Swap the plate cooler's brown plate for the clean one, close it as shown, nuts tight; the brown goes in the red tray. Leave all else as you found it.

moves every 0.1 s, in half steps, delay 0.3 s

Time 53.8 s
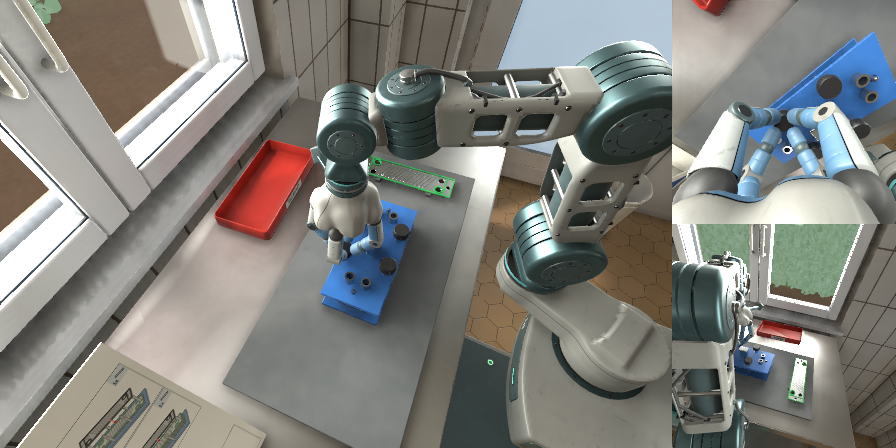C554 R501636336499600500595501468019t500481657i519500657m500519658r481500657e573562331

R503468500499548499500t500493500i508500500m500507500r492500500
R504482498500590500500t500496499i505500500r495500499
R506494497500612500500t500499499r498500499
R508498497500616500500
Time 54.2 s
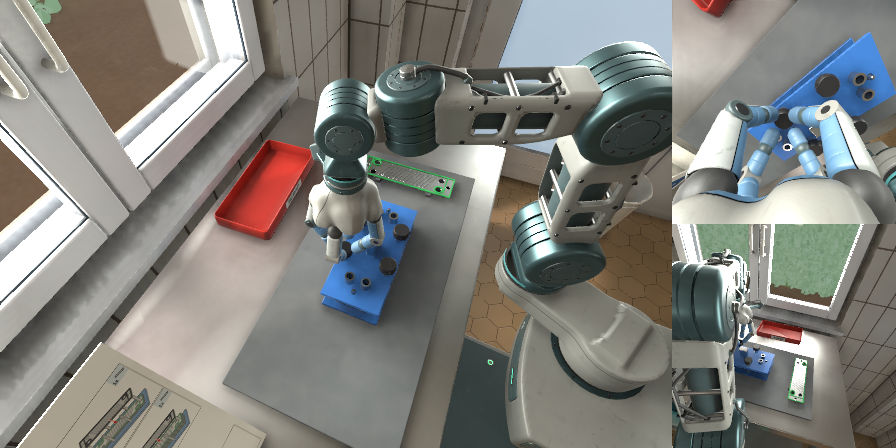C554 R501633336500600500592500462030t500474658i524500658m500523658r475500658e573562330

R513500495500616500500
R514500494499616499500
R515500493499618499500
R517500494500618500500
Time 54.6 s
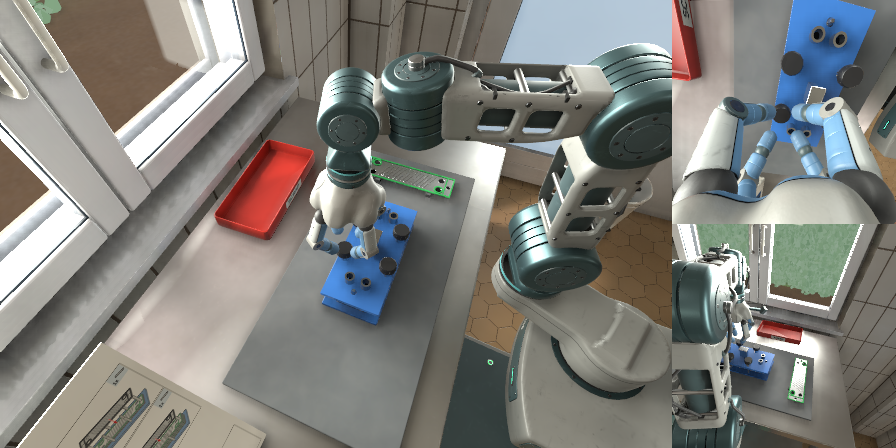C554 R502631335500600500545500411037t500472657i528500658m500528658r472500657e574561328

R518500493500616500500
R520500491499616499500
R521502492499616499500
R522500491500616500500
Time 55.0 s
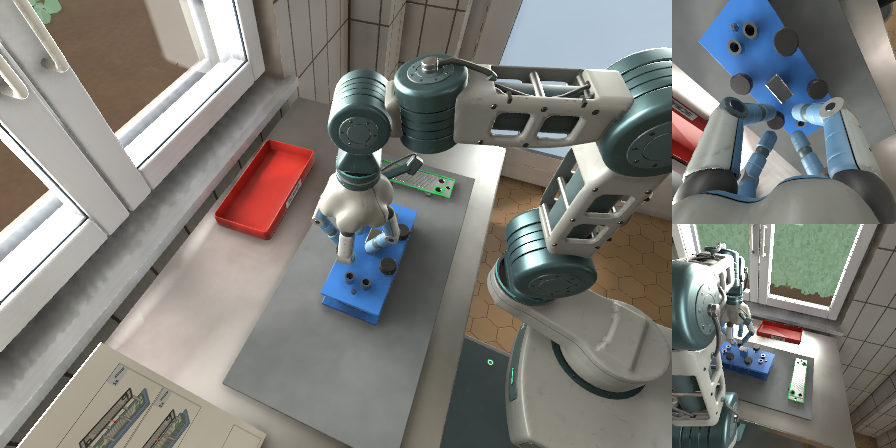C554 R506631334499600500451500413037t500472657i528500658m500528658r472500657e579561324

R522500491500616500500
R521500490499616499500
R520500491499616499500
R520500491499614499500
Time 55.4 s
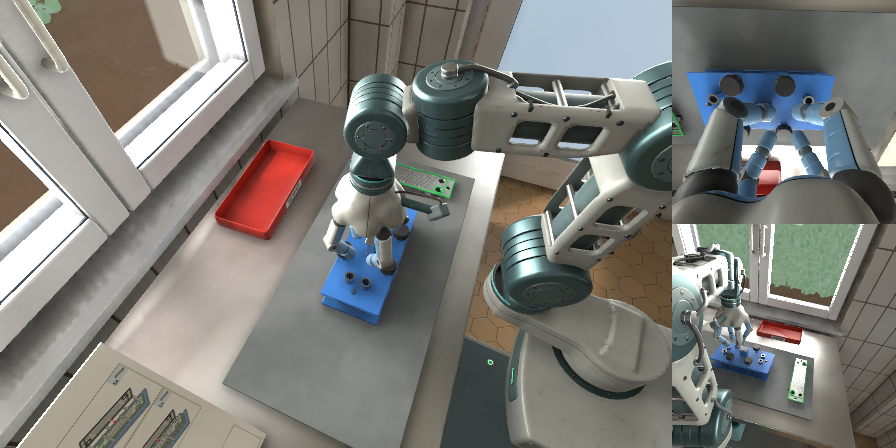C554 R510631332499600500404499471037t500472657i528500658m500528658r472500657e582561320

R521500492499614499500
R520500494500616500500
R517500494501616499500
R515500493500616500500
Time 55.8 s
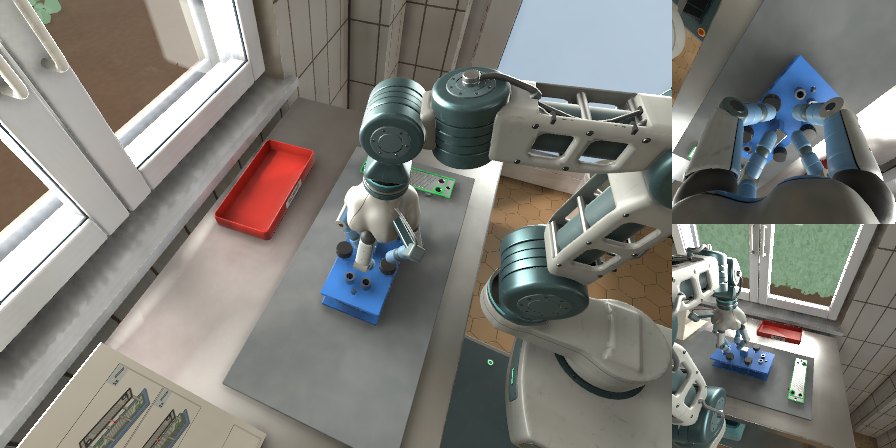C554 R515631330499600500416500554037t500472657i528500658m500528658r472500657e585561313

R511500494500616500500
R510500496500612500500
R506500497499594499500
R504500498500572500500
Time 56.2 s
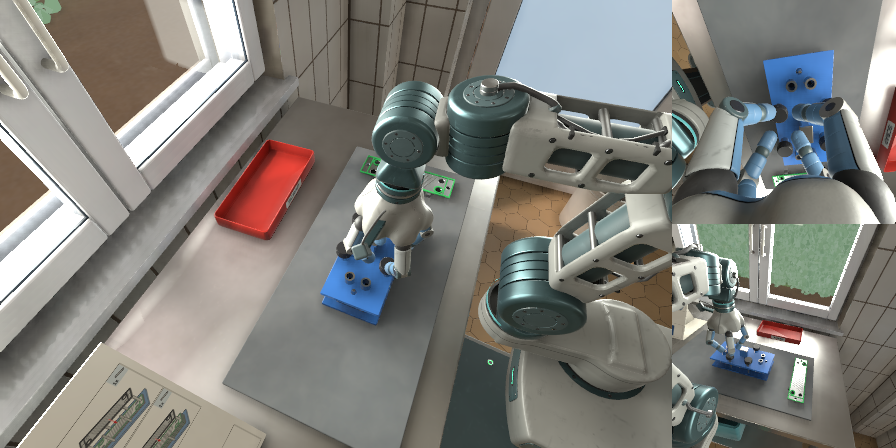C554 R518631329500600500487500599037t500472657i528500658m500528658r472500657e587562305

R503500500500540500500
hold
hold
hold
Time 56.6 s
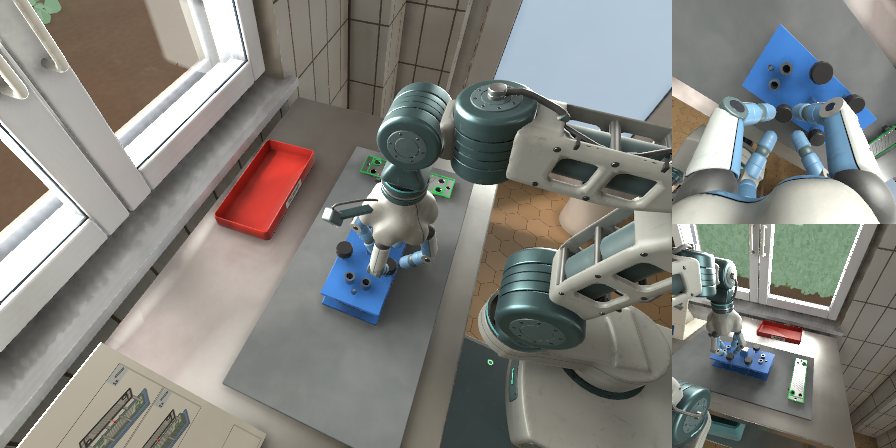C554 R520631328500600500557500582037t500472657i528500658m500528658r472500657e586562299

hold
R500512500
R500522500
R499528499
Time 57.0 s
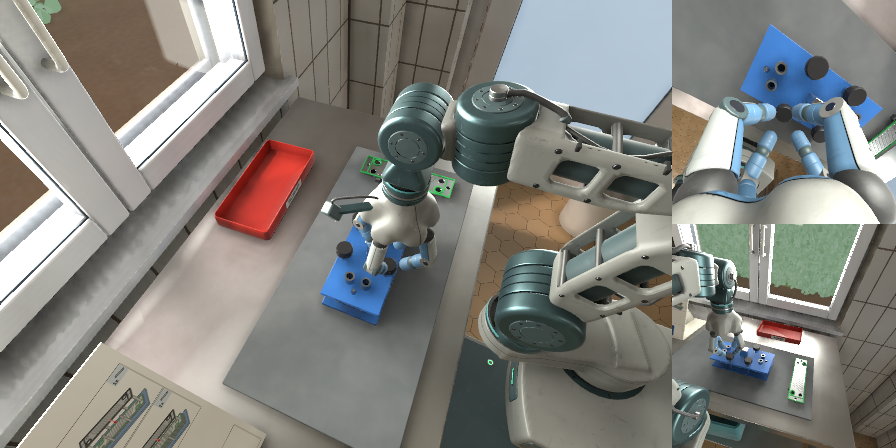C554 R520631328500600500559500581037t500472657i528500658m500528658r472500657e586562299

R500528500
R500524500
R500520500t500505500i495500500m500494500r505500500
R500514500
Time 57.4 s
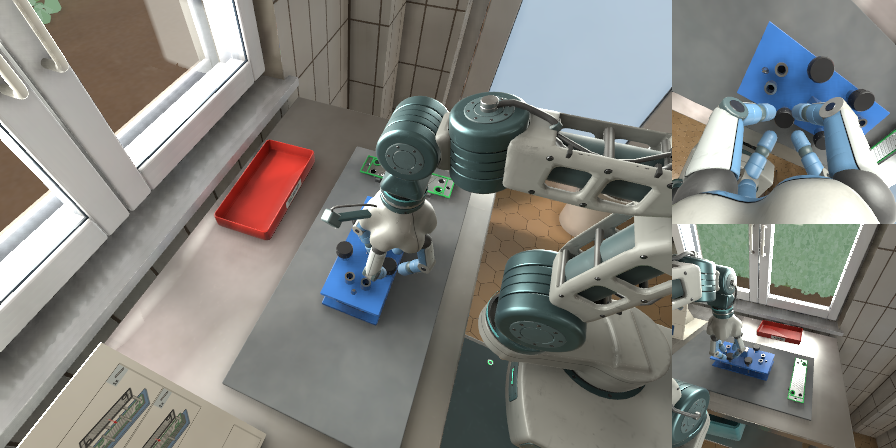C554 R520636328500600500559500581037t500472657i528500658m500528658r472500657e586562299

R500508500t500505500i495500500m500494500r505500500
Rt500505500i495500500m500499500r505500500
Rt500502500i499500500r505500500
Rt500510495i484500492m500482491r516500492
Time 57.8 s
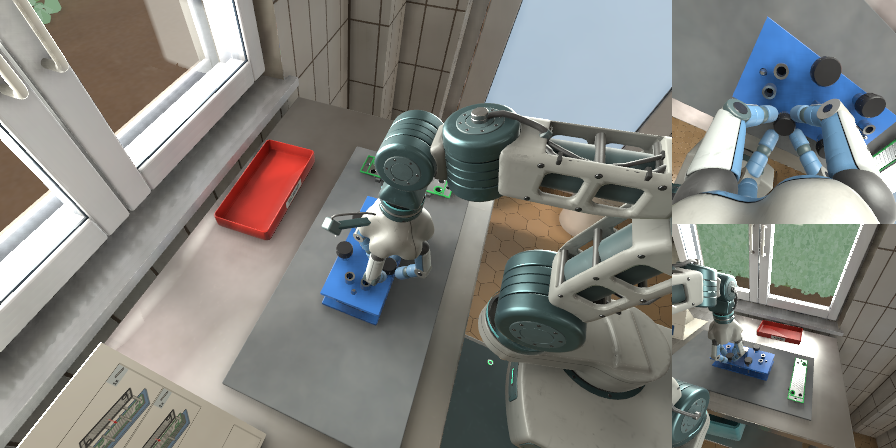C554 R520640328500600500559500581028t500476657i524500658m500524658r476500657e585562299

Rt500520488i468500480m500465479r531500480
Rt500524485i462500474m500461473r536500474
R500500500500496500500t500519489i469500481m500467480r530500481
R500500500500478500500
R499498501500456500500
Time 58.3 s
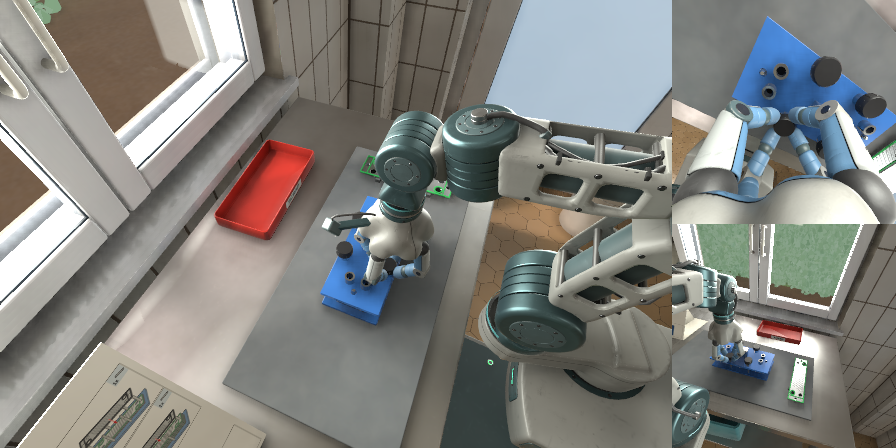C554 R520640328500600500559500581023t500480656i521500657m500521657r479500657e585562299

R499498501500430500500t500521488i466500478m500464477r533500478
R499500501500412500500t500524486i462500474m500461473r537500474
R499500501500418500500t500526484i459500470m500457469r540500470
R499500501499436501500
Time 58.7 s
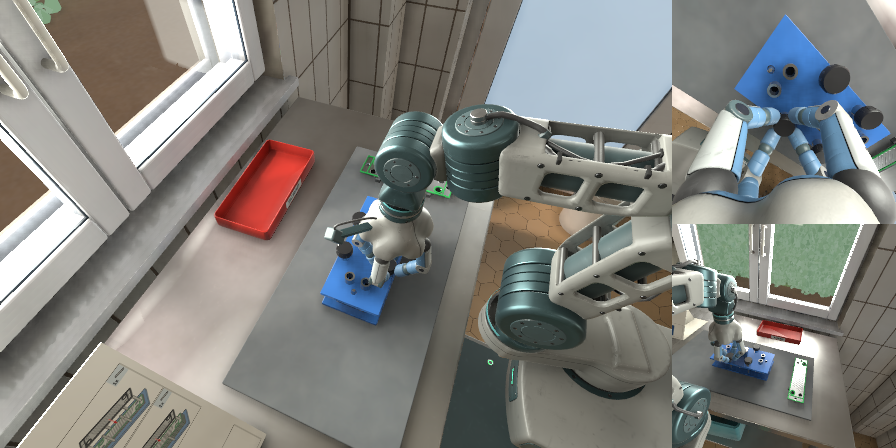C554 R520640328500600500539500592023t500480656i521500657m500521657r479500657e585562300

R499500501499460501500
R500498500500482500500t500520488i468500479m500466478r532500479
Rt500507497i488500495m500488495r512500495
R499498501500500500500t500499500i501500500m500501500r499500500
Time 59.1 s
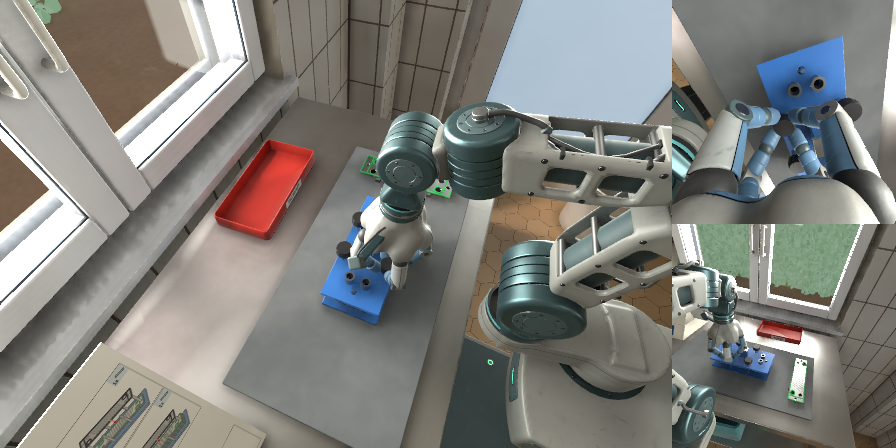C554 R520640328500600500487500599022t500480656i521500657m500521657r480500657e587562304

Rt500497500i503500500m500503500r497500500
Rt500496500i505500500m500505500r496500500
R500500500m500503499r497500499
R500498500500502500500t500498500m500503500
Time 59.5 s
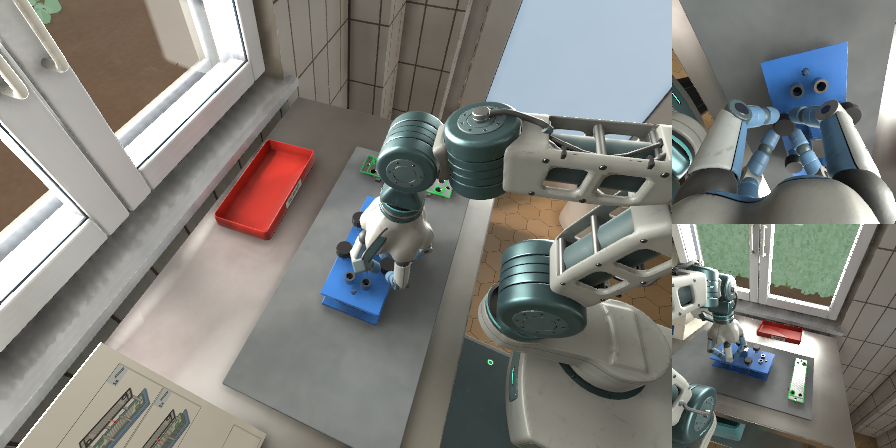C554 R520640328500600500484499599026t500478657i523500658m500523658r477500658e587562305

R500486500m500503500
R500474500499508499500t500503501i495500500m500497501r504500501
R500468500499530499500t500503501m500496500r503500501
R500470500500556500500t500504501i495500500m500495500r504500501e500500492
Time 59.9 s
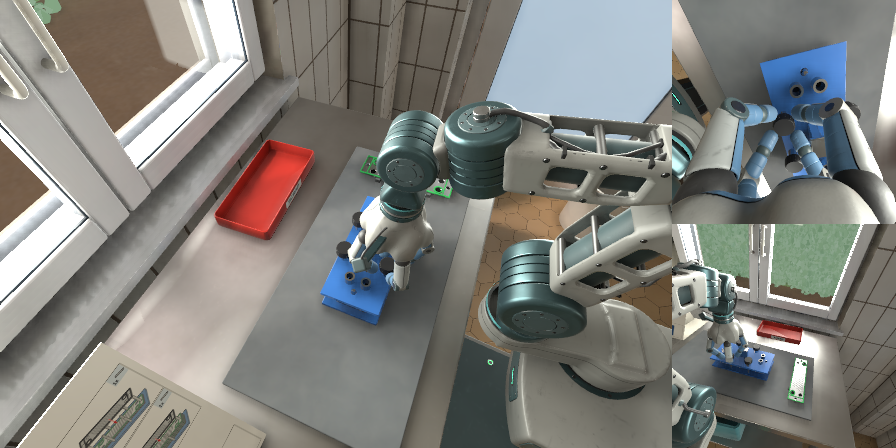C554 R520639328500600500485499599033t500474657i527500657m500526657r474500657e587562305

R500482500500584500500t500505500i495500500m500494500r505500500
R500494500500606500500t500507497i489500495m500489495r511500495
R500500500500616500500t500503500i497500500m500497500r503500500
R500500500500616500500t500508496i488500494m500488494r513500494
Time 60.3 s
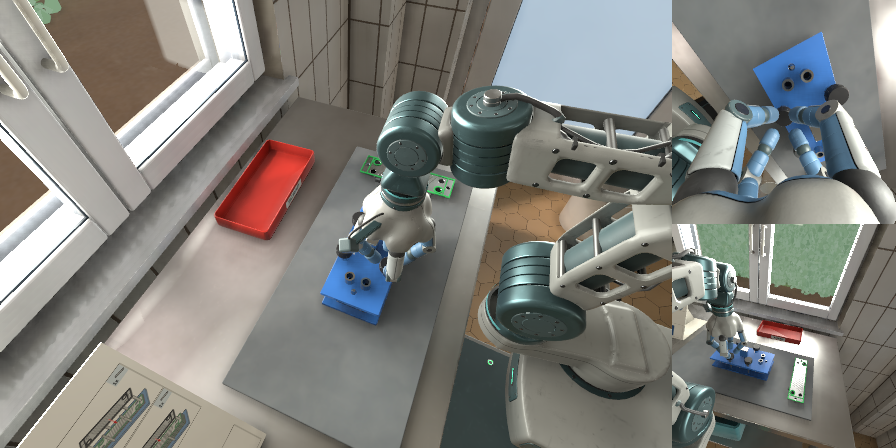C554 R520633328500600500514500599026t500478658i522500658m500522657r478500658e588562303

R500506500500616500500t500498501i503500502m500503502r497500502
R500512500500618500500t500497501
R500514500500618500500
R501512499501608499500t500499501
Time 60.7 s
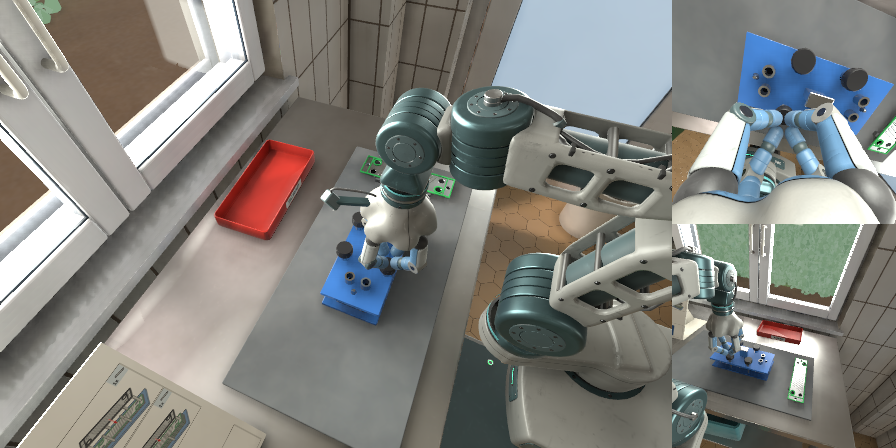C554 R520633328500600500584500554008t500486655i513500654m500513654r488500655e585562297

R500508500501568499500
hold
hold
R500500500501500501500
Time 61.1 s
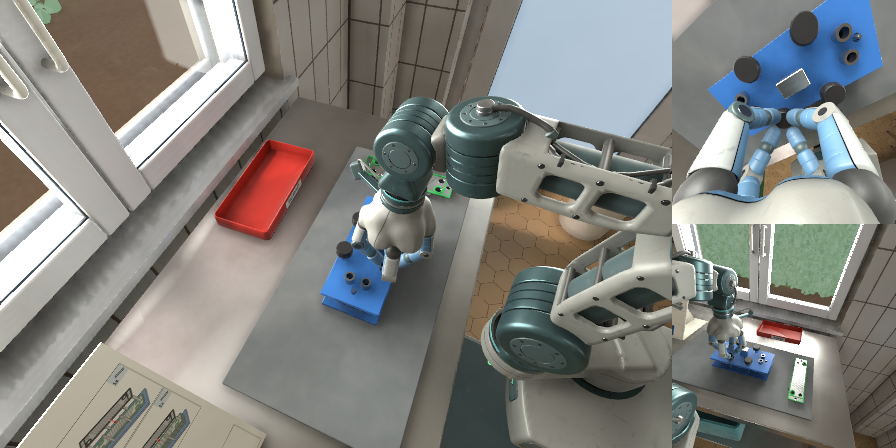C554 R520636328500600500597500477018t500481657i518500657m500518657r482500657e582561292

hold
hold
R500514500
R500526500500492500500
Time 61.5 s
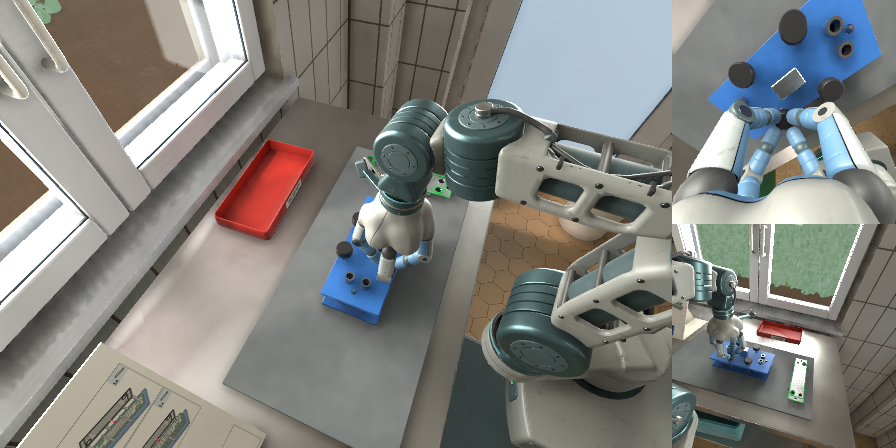C554 R520636328500600500596500472018t500481657i518500657m500519657r482500657e581561291

R500522500500450500500
R500520500499404499500
R500518500500382497500
R500518500500378497500i501500501m500501501e513504532
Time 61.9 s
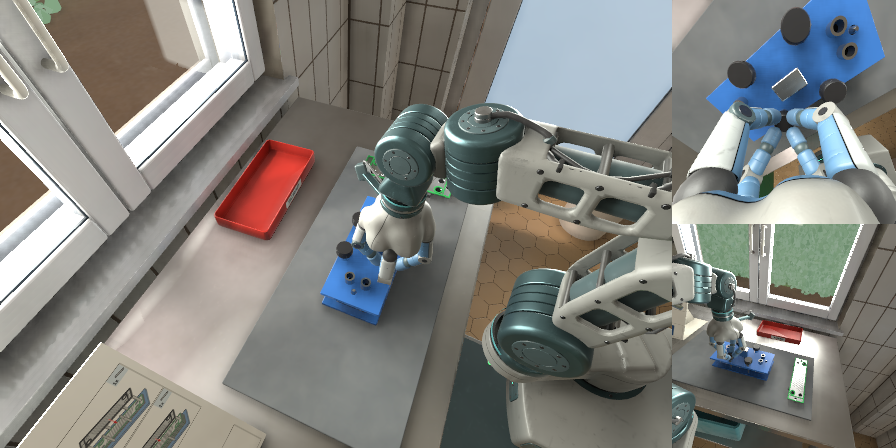C554 R520637328499600501598501479018t500481657i518500657m500518657r482500657e581561291

R500518500499378499500e515504536
R500518500499378499500m500501501r499500501
R500518500499378499500m500501502
R500518500499378499500
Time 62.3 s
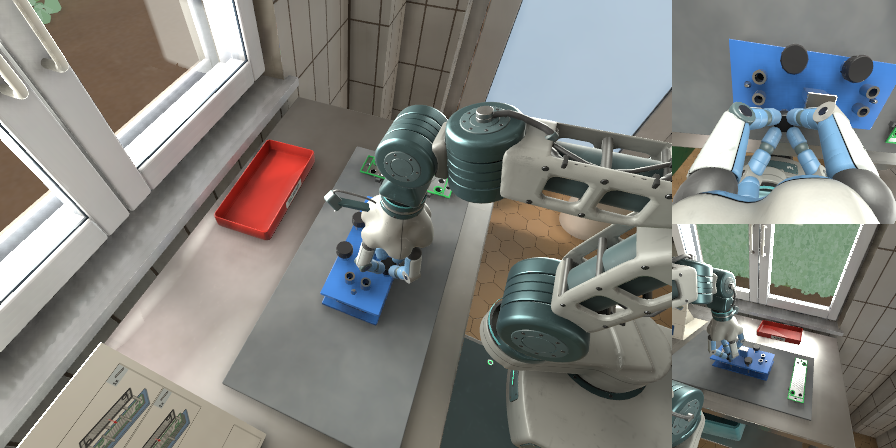C554 R520637328500600501581500559018t500481657i518500657m500518657r482500657e584562296

R499518501499378499500i501500502
R499518501499378499500m500501502r499500502
R500518500500378497500
R500520500500378497500t500500501
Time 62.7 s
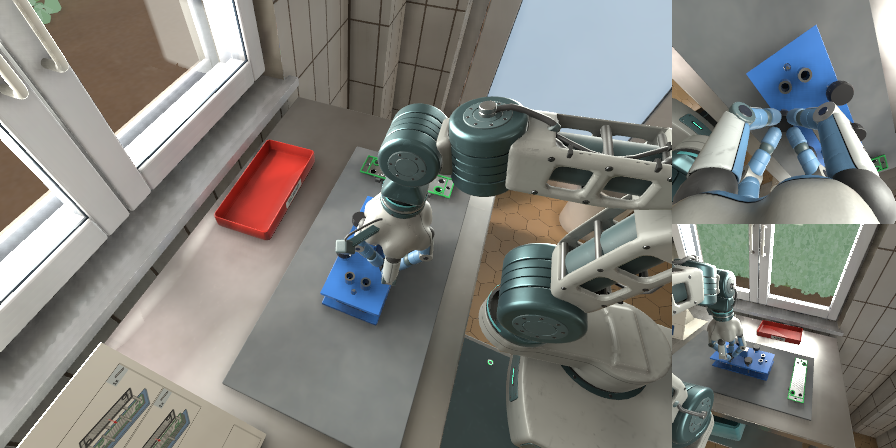C554 R520637328499600500505500600018t500481657i518500657m500518657r482500657e587562303

R499520501499378499500i502500501
R499520501499378499500m500502501
R499520501500378497500
R499520499500378497500
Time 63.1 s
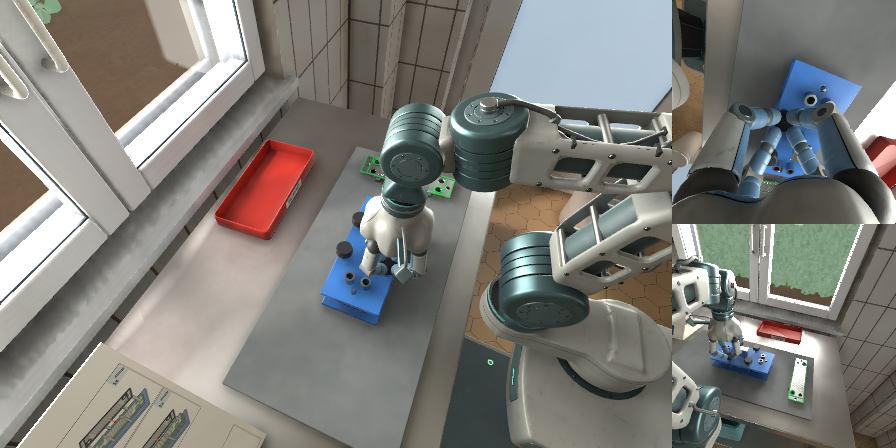C554 R520637328499600500418499558018t500481658i518500658m500518658r482500658e590562311

R499520499500378497500
R500520500499378499500i502500501
R499518499500378497500t500500499
R499518499500378497500r498500500
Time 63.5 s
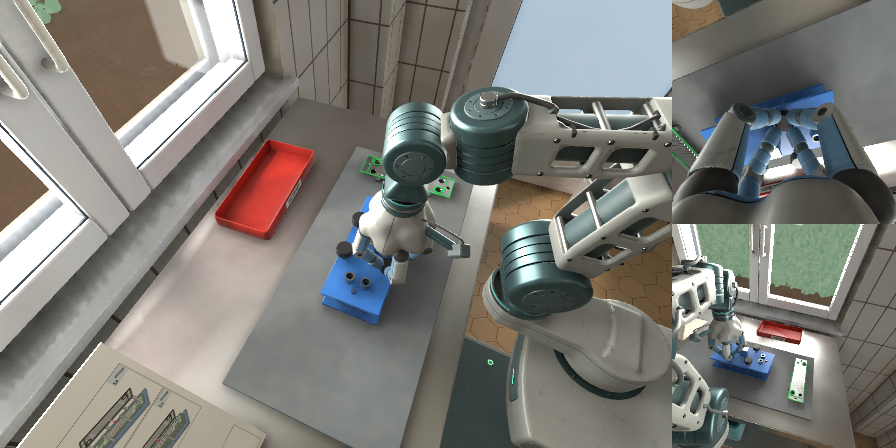C554 R520637328499600500401499483018t500481658i518500658m500518658r482500658e591562316

R499518499501378499500m500502501
R500518500500378500500i502500501
R500516500499378499500
R500516500500378497500t500501500m500503502
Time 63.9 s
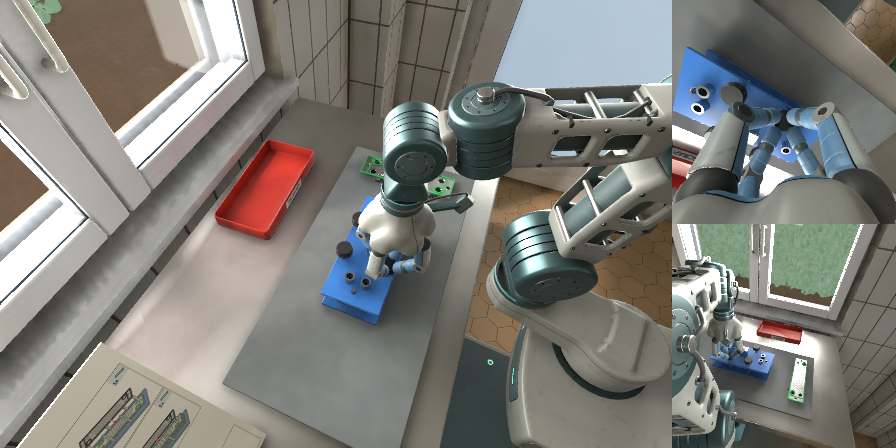C554 R520637328500600500451500413018t500481657i519500657m500518657r481500657e591561322

R500516500501378499500
R500516500500380500500r500500501
R500516500500380500500
R500514500500386500500m500504502
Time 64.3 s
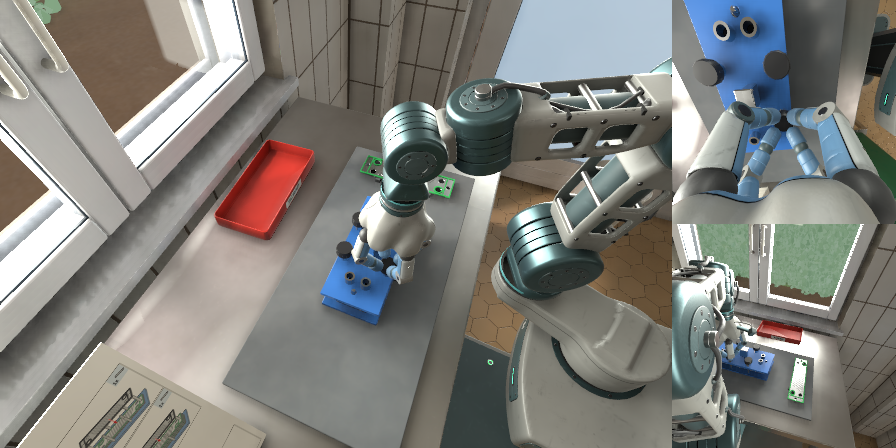C554 R520637328500600500548500412018t500481657i519500657m500518657r480500658e591561328

R500514500500426500500r501500500
hold
Rt500502500i502500502
hold
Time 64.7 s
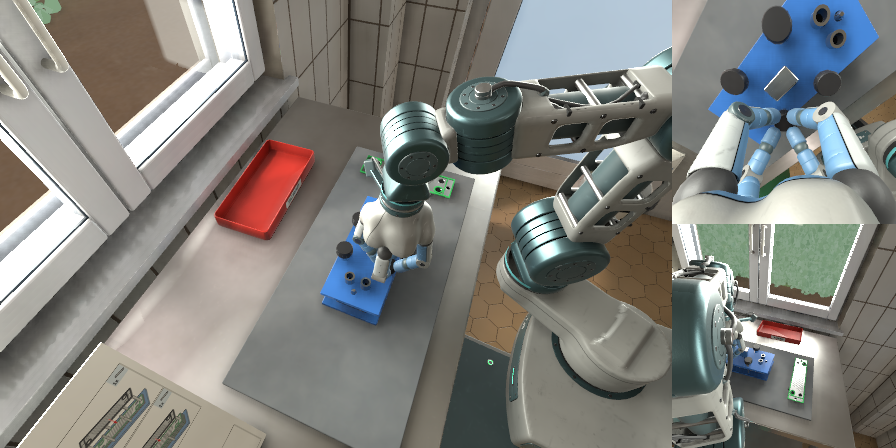C554 R520637328500600500594500465019t500481657i519500657m500518657r480500658e591561330

R500514500t500498500i506500501m500507502r498500499
R500502500t500497500i506500501m500508502r497500499
R500492500500506500500t500497500i507500502
R500488500500548500500i502500500m500501500r498500500
R500494500500594500500i499500499m500498499
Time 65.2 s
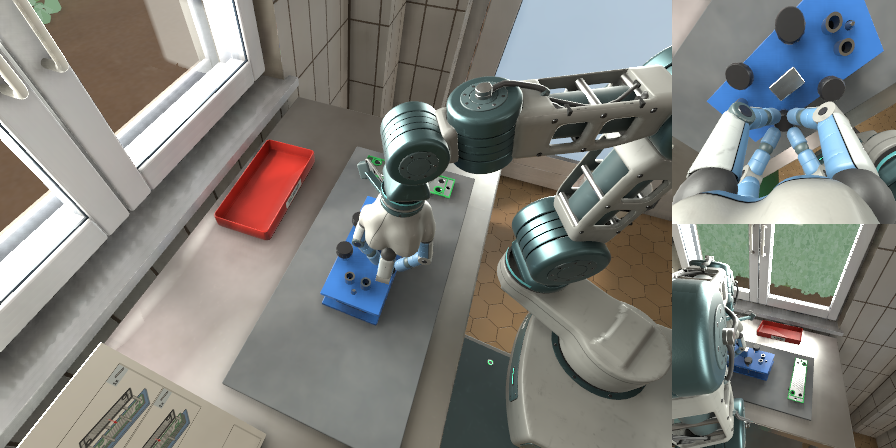C554 R520637328500600500595500469022t500480657i521500658m500522658r480500657e591561331

R500500500500616500500i497500499m500497499
R500500500500620500500i498500499m500497499
R500500500500622500500m500498499r501500500
R500500500499622499500t500503500i496500500m500496499r504500500
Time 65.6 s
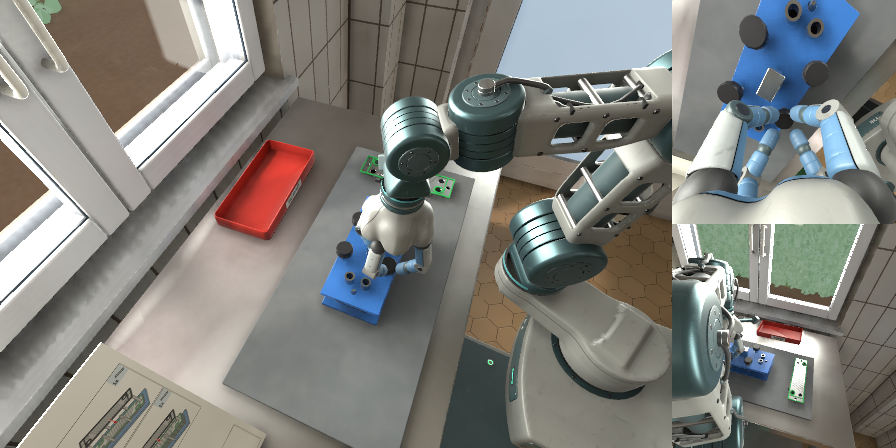C554 R520636328500600500572500430027t500478658i524500658m500524659r477500657e591561330

R500500500499620499500t500508497i488500495m500488495r510500496
R500500500500620500500t500503500i497500500m500497500r503500500
R500502500500620500500t500509495i487500493m500486493r513500493
R500502500500620500500t500498501i503500501m500503501r497500501
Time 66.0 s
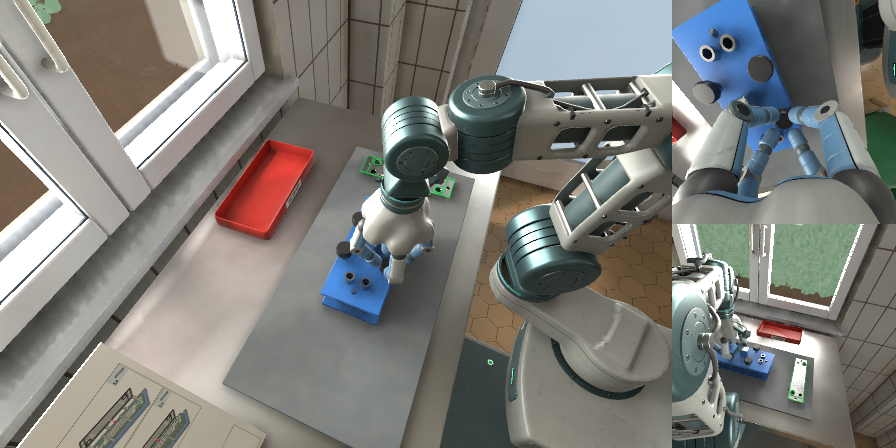C554 R520635328500600500489500401022t500480658i520500658m500521657r480500657e592561326

R500500500500620500500i504500502m500504502r496500502
R500500500500620500500r494500504
R500500500499620499500
R500500500499620499500
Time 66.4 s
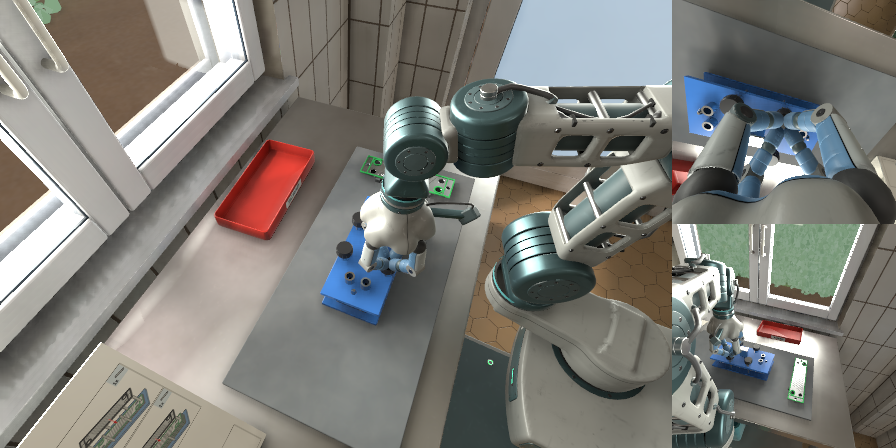C554 R520636328499600500410499456013t500483656i515500655m500515656r484500655e592562320

R500500500500620500500
R500500500500620500500
R500500500500622500500
R500500500500622500500
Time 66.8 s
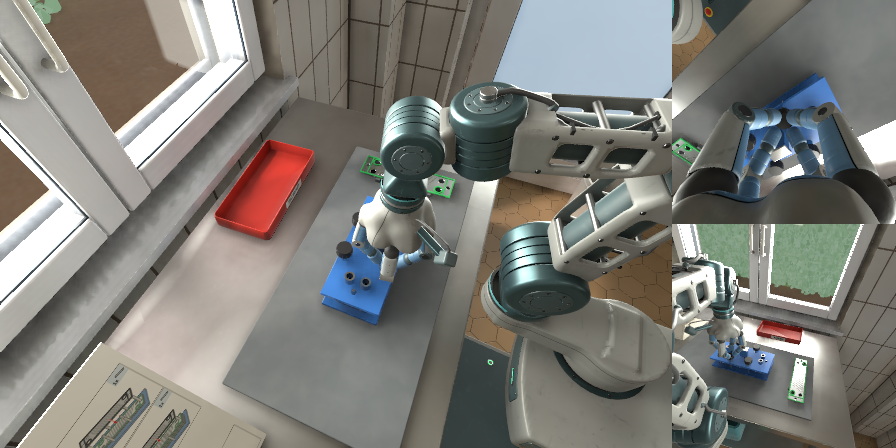C554 R520636328500600500406500533017t500482657i518500657m500518657r481500658e590562315

R500500500500620500500
R500500500500620500500
R500500500500620500500
R501500499500620500500
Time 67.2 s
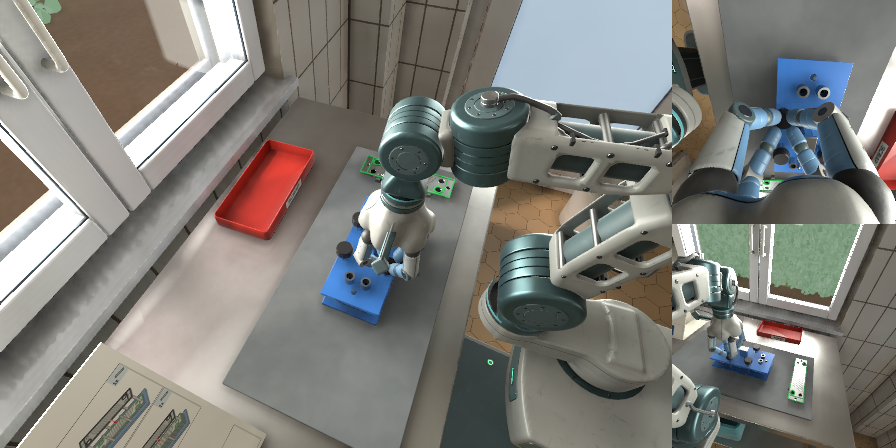C554 R520636328500600500468500595018t500482657i518500657m500518657r481500658e589562308

R500500500500620500500
R500500500501620499500
R500500500501620499500
R499500499500620500500
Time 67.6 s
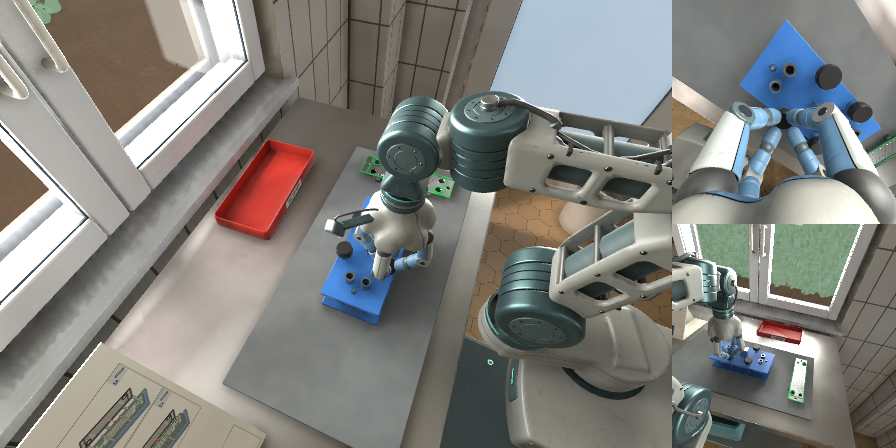C554 R520636328500600500554500584018t500482657i518500657m500518657r481500658e586562300

R500500500501620501500
R500500500500612500500
R500500500500570500500
R500500500500526500500
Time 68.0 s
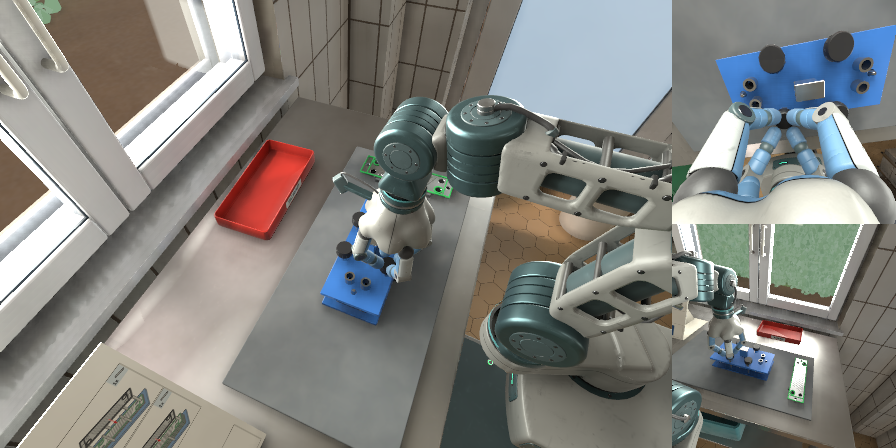C554 R520636328500600500599500510018t500482657i518500657m500518657r481500658e583562294

R500500500
hold
R500502500
R500514500
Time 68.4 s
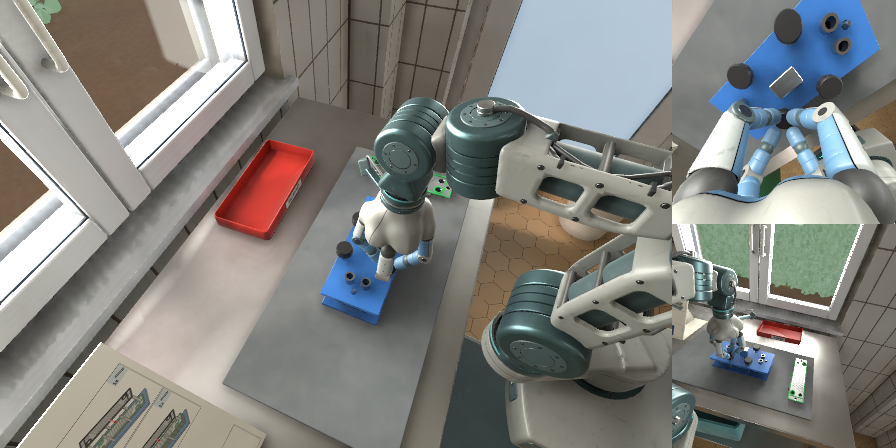C554 R520636328500600500595500468018t500482657i518500657m500518657r481500658e581561291

R500524500501490499500
R500518500501450499500
R500516500500406500500i501500501m500501501
R500514500499382499500
R500514500499376499500t500499501i502500501e513502532
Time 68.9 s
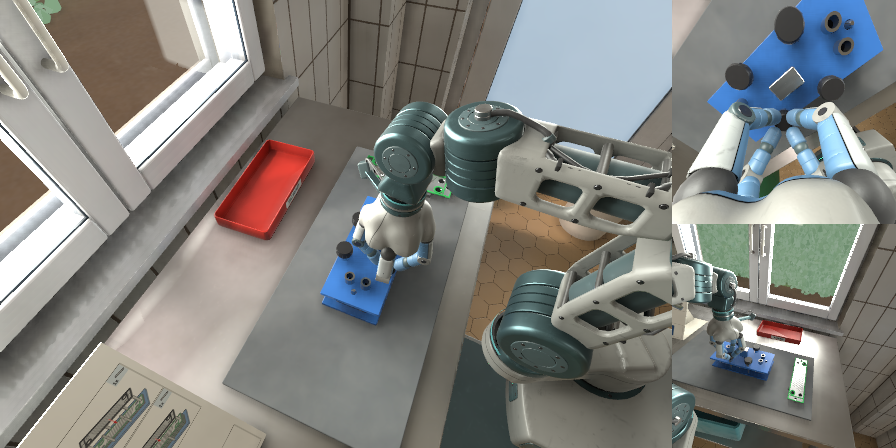C554 R520637328500600500596500470017t500482657i518500657m500518657r481500658e581561291

R499514501499378499500m500502501
R499514501499378499500i502500502
R500514500500378500500
R500514500500376500500
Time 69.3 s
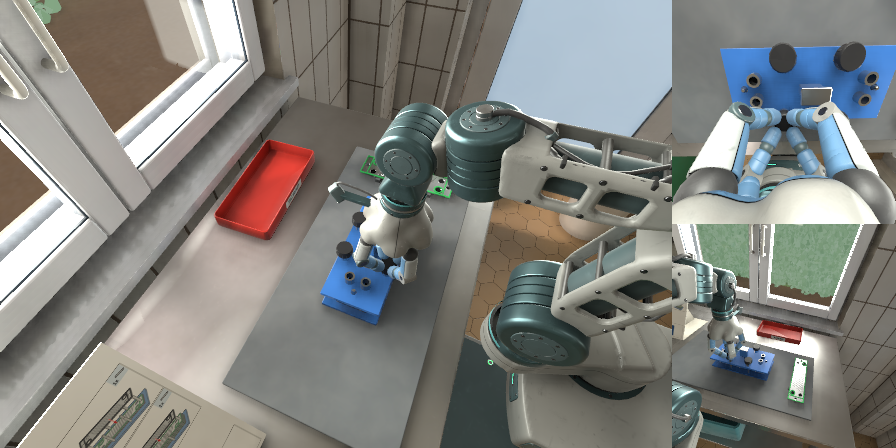C554 R520637328500600501589500546017t500482657i518500657m500518657r481500657e584562296

R499514501499376499500m500502502
R499514501500378497500i503500502
R499514501500378497500
R500516500499378499500
